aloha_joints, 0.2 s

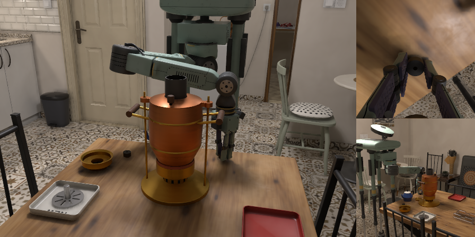R joints 43 101 -92 136 -83 80 -45, 529 140 25, 0 0 -100, -68 -73 0, 26. Torso joints 599. Base. Camera 1523 215 522, -91 -22 -35, -23 97 1
[0.759, 1.770, -1.606, 2.377, -1.456, 1.402, -0.790, 0.22, 0.599, 0.000, 0.000, 0.000]

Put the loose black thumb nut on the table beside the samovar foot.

[0.758, 1.770, -1.606, 2.377, -1.455, 1.402, -0.790, 0.31, 0.599, 0.000, 0.000, 0.000]
